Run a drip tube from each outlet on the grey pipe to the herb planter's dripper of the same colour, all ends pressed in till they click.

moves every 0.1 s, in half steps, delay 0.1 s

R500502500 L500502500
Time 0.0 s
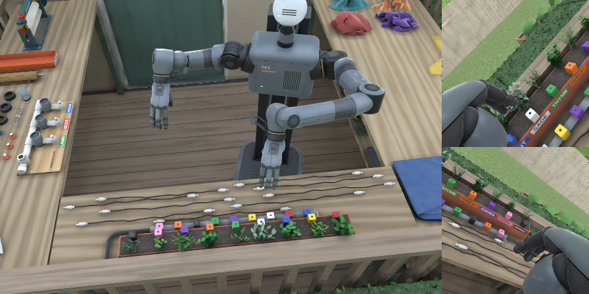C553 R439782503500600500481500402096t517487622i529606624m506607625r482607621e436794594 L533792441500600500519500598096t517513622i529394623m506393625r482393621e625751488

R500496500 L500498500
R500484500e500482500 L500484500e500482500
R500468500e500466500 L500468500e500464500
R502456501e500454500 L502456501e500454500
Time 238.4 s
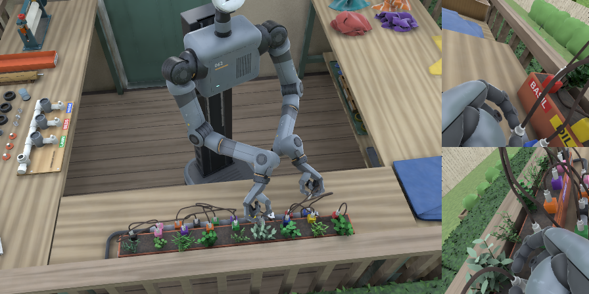C553 R528823408540552425409531474007t517530607i525564609m506544567r487541559e470818507 L581840441481550416403478509001t518466608i525443608m506455563r486457556e574819572

Rt500499501m500500505r500500505
Rm500499504
Rr500500502
hold
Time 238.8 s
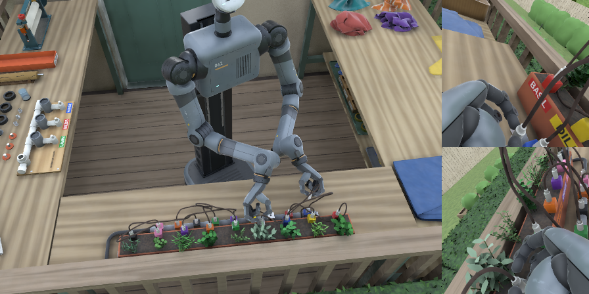C553 R528823408540552425409532474008t517529608i525564609m506544573r487540566e470818507 L580840441481550416403478509001t517466608i525443608m506455563r486457556e574819572

hold
hold
hold
Li499507497
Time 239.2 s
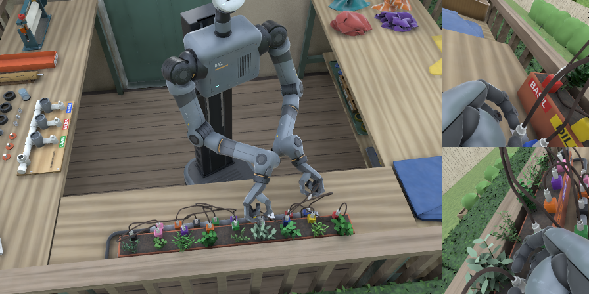C553 R528823408540552425409532474008t517529608i525564609m506544574r487540567e470818507 L580840441481550416403478509000t517466608i525443608m506455563r486457556e574819572

R500500500t501504500i500496500
R500498500t501505500i500495500
R500496500i499495500
R500500500t500503500i500494500
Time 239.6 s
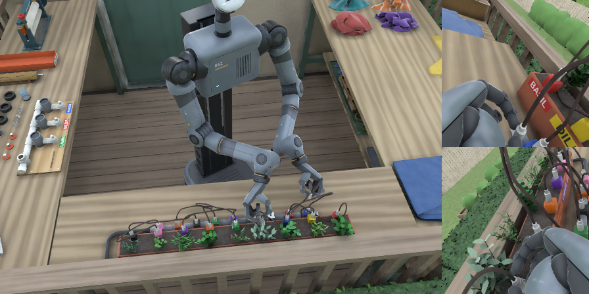C553 R528823408540552425409532474004t517532608i525561609m506544574r487540567e470818507 L580840441481550416403478509000t517466608i525443608m506455563r486457556e574819572

Ri500494500
Rt500502500i500494500
Rt500503499i500499499 Lt502490495i499508496
R500504500t501503498i500496497
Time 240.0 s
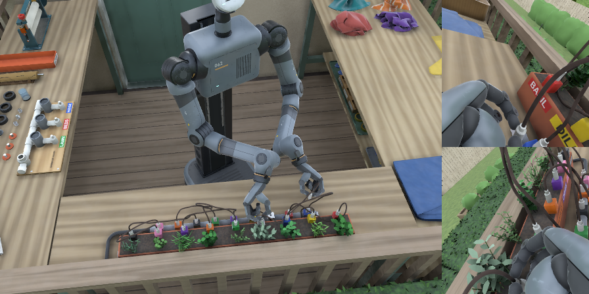C553 R528823408540552425409532474000t517534608i525554610m506544574r487540567e470818507 L580840441481550416403478509000t517466608i525443608m506455563r486457556e574819572

R500506500t501510495i499490493m500500497r500500497
R499508502t502515492i499485490
R497514501i499485490m500500497r500500497
R497522501m500500497r500500497
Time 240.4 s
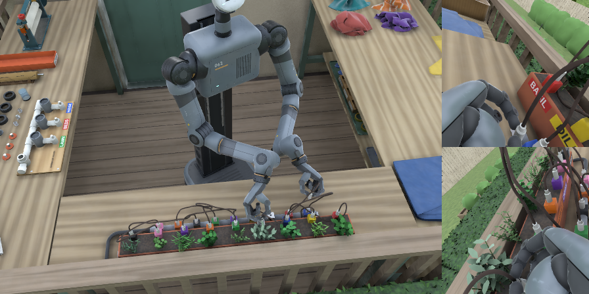C553 R528823408540552425409532474000t517535607i525554609m506544572r487540564e470818507 L580840441481550416403478509000t517466608i525443609m506455563r486457556e574819572

R494532501m500500497r500500497
R493542503m500500497r500500497
R493548503
R494548506m500500497r500501497
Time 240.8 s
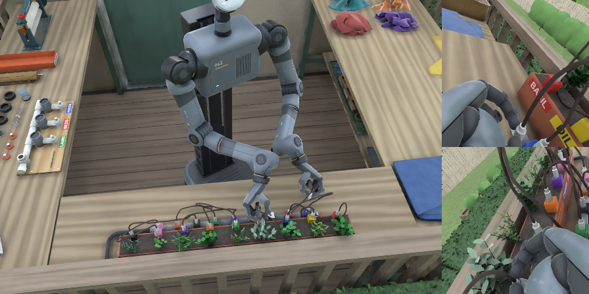C553 R527823407541550424409532473000t516535608i524552608m506544569r487540561e469818507 L580840441481550416403478509000t517466608i525443609m506455563r486457556e574818572

R496546507507502504500
hold
Ri499487492m500500497r500501498
R496542507t503514493i499489493
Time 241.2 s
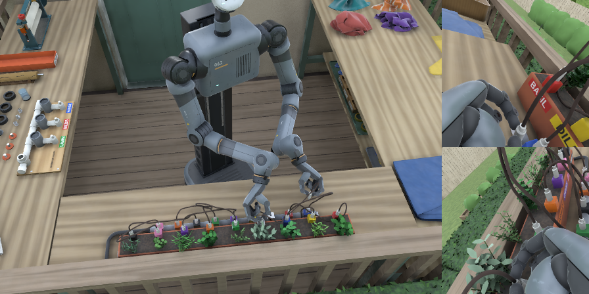C553 R527824407540550423409532473000t516534608i524552608m506544566r487541558e470818507 L580840441481550416403478509000t517466608i525443609m506455563r486457556e574819572

R495530504t502511495i499492496m500501498r500501499
R497520501t502509496i499494497r500501499
R500510500t502508497i500495498
R500504500t502507497i500496498
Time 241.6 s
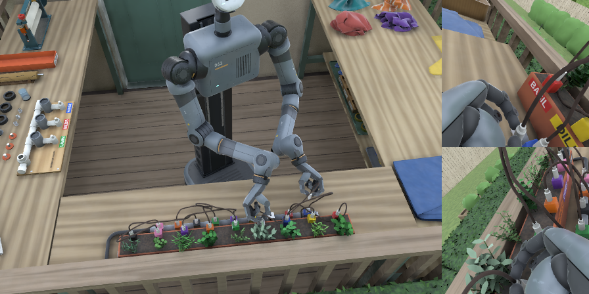C553 R527824407540552424409532474000t516534608i524551608m506545563r486542556e470818507 L580840441481550416403478509000t517466608i525443609m506455563r486457556e574819572

R500502500t502506498i500497499
R500500500r500500501
R500496500m500500501
R501496498t502505498r500500502
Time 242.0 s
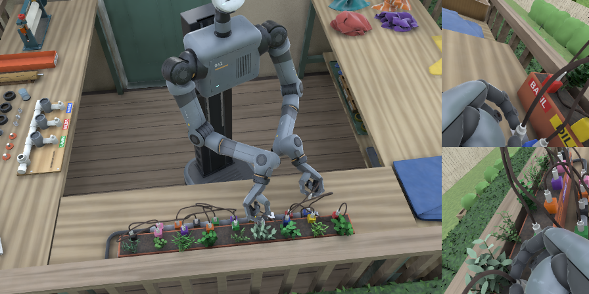C553 R527823407539553425409531474000t516534608i524552608m506545563r486543556e470818507 L580840441481550416403478509000t517466608i525443609m506455563r486457556e574819572

Rm500500502r500499502
hold
Rm500499502
Rr500500501
Ri500498498
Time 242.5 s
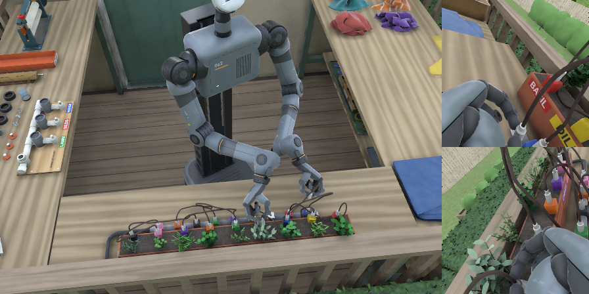C553 R527823407539553425409531474000t516534608i524552609m506544566r487542559e471818507 L580840441481550416403478509000t517466608i525443609m506455563r486457556e575819572

R500498500t502502499i500502500m500500503r500499503
R499498502t502498499i501508500m500500506r500499505
R496500502t502495500i501510501m500499507r500499506
R494504506i501509500m500500506r500499505
R492502512
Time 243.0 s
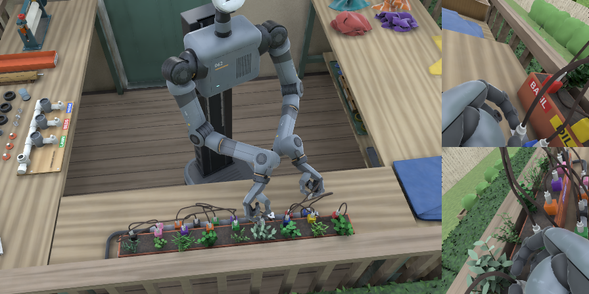C553 R527822407539553425409531474004t518531608i525561609m506543573r487541565e470818507 L581840441481550416403478509000t517466608i525443609m506455563r486457556e575819572

R490502522
R485504541e478516526
R480508561e469520540 L496502499
R476512580e463522557 L481502497
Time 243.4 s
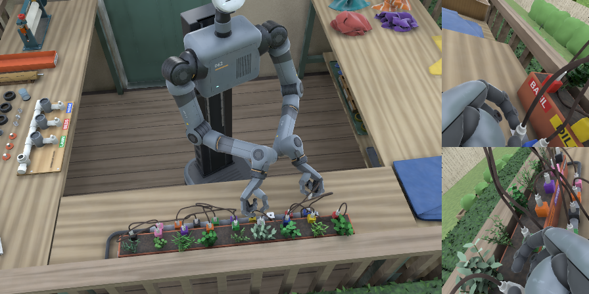C553 R524823414539553425409531474008t518529608i525564609m506544575r487540566e468820510 L580840441481551416403478509000t517466608i525443609m506455563r486457556e575819572

R473518592e460522569 L461500494
R467522598e453520576 L444502490
R456524593e441514576 L432502487
R431520572e426508569 L423502486
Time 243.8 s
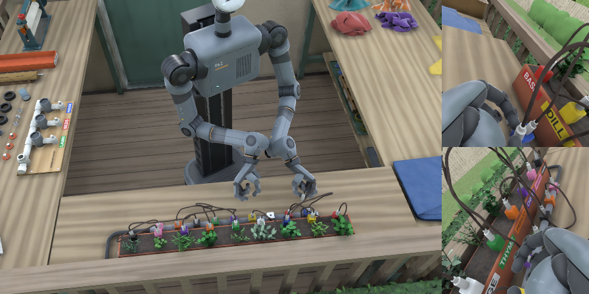C553 R518826434539552425409531474008t518529608i525564609m506544575r487540566e459825524 L571840439481550416403478509000t517466608i525443609m506455563r486457556e571819570

R411516545e417502561 L416502483
R403510518e420496546 L414502482t502489494i499507497
R407506499e429492535 L418500483
R422504492e434490517 L429502487
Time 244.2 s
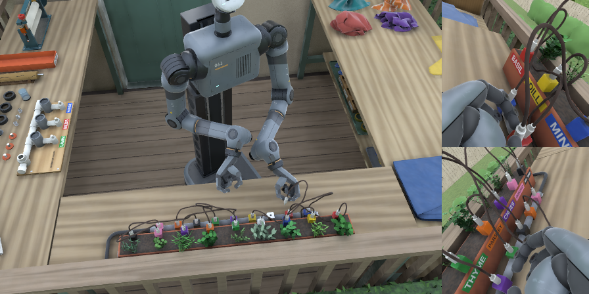C553 R499828442539552425409531474008t518529608i525564609m506544575r487540566e443825537 L554840436481551416403478509000t517465608i525443609m506455563r486457556e563820564

R442504493e447490504 L444504490
R471502498500500500500 L458502492
L470502495
L485502497
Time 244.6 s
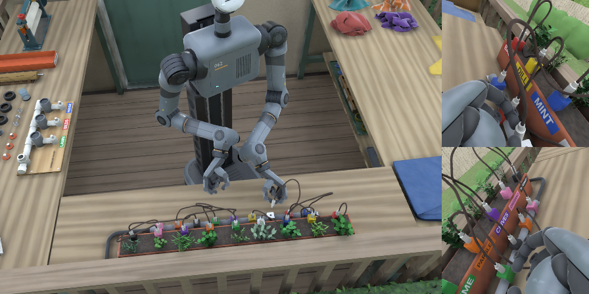C553 R489828441540552425409531474008t518529608i525564609m506544575r487540566e432823540 L542840433481551416403478509000t517465608i525443610m506455563r486457556e556820559

hold
hold
hold
Lt501495498i500507496
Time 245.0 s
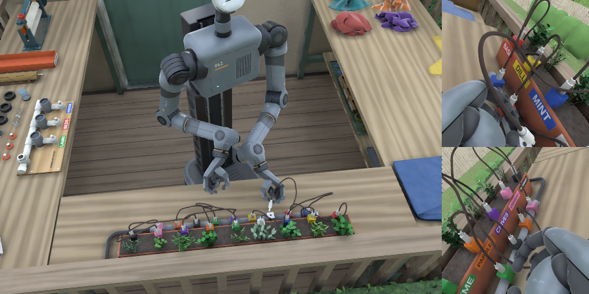C553 R489828441540552425409531474008t518529608i525564609m506544575r487540566e432823540 L541840433481551416403478509000t518459604i524447607m506455563r486457556e555820559

Lt501495499i500507496
Lt499504503i500500502m500501508r500502507
Lt500500503i500502502m500501512r500503510
Lt500501501i500501500m500501510
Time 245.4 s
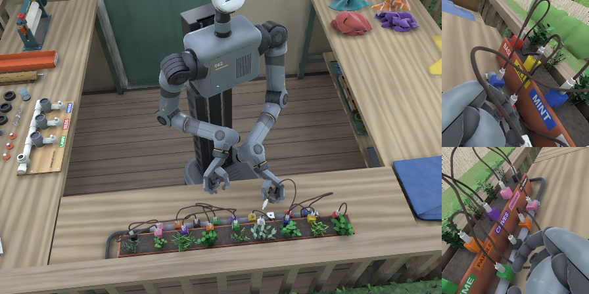C553 R489828441540552425409531474008t518529608i525564609m506544575r487540566e432823540 L541840433481551416403478509000t517460606i524448609m506456568r487459560e555820559

Lt501491496i499509494m500500502r500500502
Lt502487493i499512491m500500497r500500497
Lt501492497i499507496r500500497
Lt501497499i500503498m500500497r500500497
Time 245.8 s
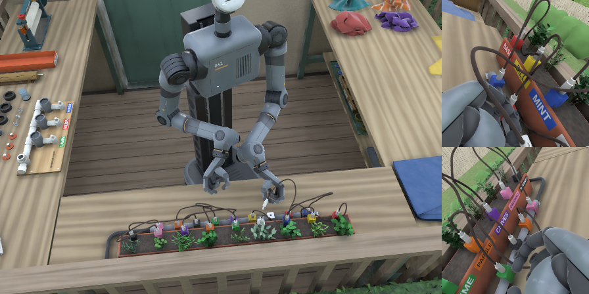C553 R489828441540552425409531474008t518529608i525564609m506544575r487540566e432823540 L541840433481551416403478509000t517459607i524449609m506456572r487460564e555820559

Lt501499500i500502499m500500497r500500497
Lm500500497
L499506509t500502500i500499499m500500499r500500499
L497508519t500509501i501491500m500500503r500500503
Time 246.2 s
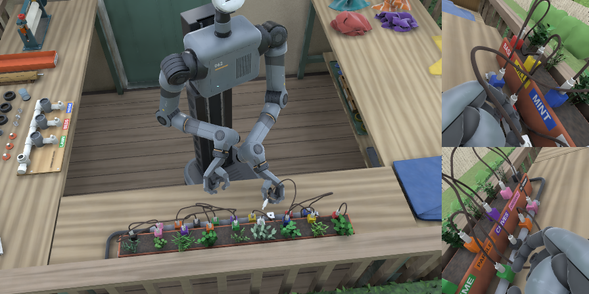C553 R489828441540552425409531474008t518529608i525564609m506544575r487540566e432823540 L541840433481551416403478509000t517459607i524448609m506456568r487460560e555820559

L497512527t500515501i502485500m500500506r500500506
L498512529t500514502m500500506
L496512531t500509500i501492500e510506525
L498512529t500503499
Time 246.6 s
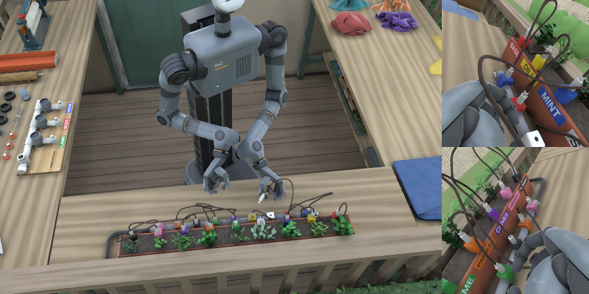C553 R489828441540552425409531474008t518529608i525564609m506544575r487540566e432823540 L540842439481551416403478509012t517473609i526434609m506456574r487460566e555821563

L499512528
L495510526
L498508518
hold
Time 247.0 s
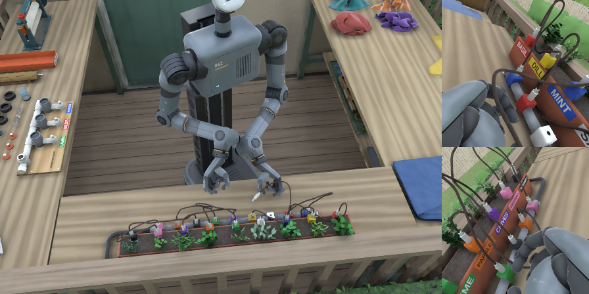C553 R489828441540552425409531474008t518529608i525564609m506544575r487540566e432823540 L540844445481551416403478509014t517475607i526433609m506456575r487460566e557823569

hold
hold
R502502501499488509500t499497499i500503500 L499504497499504502500
R505502503498474518500 L499504497497510505500
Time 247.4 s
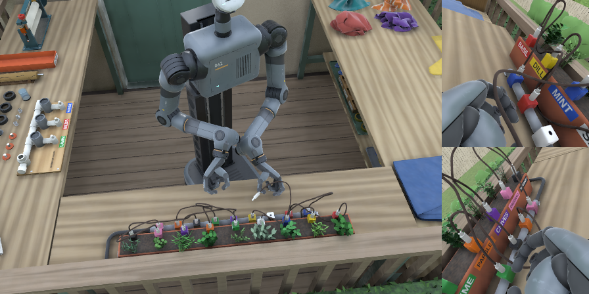C553 R490828441540553425409530473008t518529608i525564609m506544575r487540566e432823540 L540844445480550416403478509014t517475607i526432609m506456575r487460566e557823570

R509502504499468521500t500497500 L499504494497516508500
R509500504499468521500 L498504492496520509500
R512500503497470519500e460486481 L498504492496522509500
R514502504497470519500e460486477 L498506492498524511500
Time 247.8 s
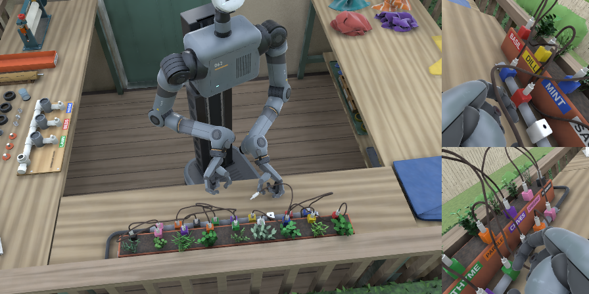C553 R492828442547559434414516452013t517526608i526567609m506544575r487540566e424821538 L539844444467547418406473522014t517475607i526432609m506456575r487460566e560823571

R517500504499468521500 L498506492497524512500
R517500504499468521500 L497506493498522511500
R519502503496468521500 L499504494499520509500e533490500
R521502504497468519500 L499504494499516509500
